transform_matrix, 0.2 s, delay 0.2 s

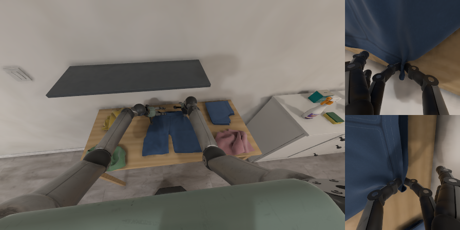R 720 -159 35, 43 7 -90, 90 -2 43, 0, tips 0 -10 146, 23 78 145, 0 6 148, -23 87 142. L 720 67 40, 48 -34 -81, 7 93 -36, 0, tips 0 11 145, 23 -78 145, 0 -6 148, -23 -79 145. Base. Head -6 52. Camera 131 -8 768, 61 -6 -79, -10 -99 0
right matrix: -0.016 0.905 0.426 0.720 0.997 -0.017 0.072 -0.159 0.072 0.426 -0.902 0.035; gripper: 0.000; thumb: 0.000 -0.010 0.146; index: 0.023 0.078 0.145; middle: 0.000 0.006 0.148; ring: -0.023 0.087 0.142
left matrix: -0.874 0.071 0.481 0.720 -0.114 0.932 -0.344 0.067 -0.473 -0.356 -0.806 0.040; gripper: 0.000; thumb: 0.000 0.011 0.145; index: 0.023 -0.078 0.145; middle: 0.000 -0.006 0.148; ring: -0.023 -0.079 0.145
base: 0.000 0.000 0.000
head: -0.105 0.908

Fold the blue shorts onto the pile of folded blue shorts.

right matrix: -0.014 0.905 0.426 0.722 0.997 -0.017 0.070 -0.162 0.070 0.426 -0.902 0.035; gripper: 0.032; thumb: 0.000 -0.028 0.145; index: 0.023 0.097 0.134; middle: 0.000 0.026 0.146; ring: -0.023 0.099 0.132
left matrix: -0.874 0.068 0.481 0.719 -0.115 0.933 -0.341 0.067 -0.472 -0.354 -0.808 0.040; thumb: 0.000 -0.016 0.129; middle: 0.000 0.035 0.119
head: -0.103 0.906
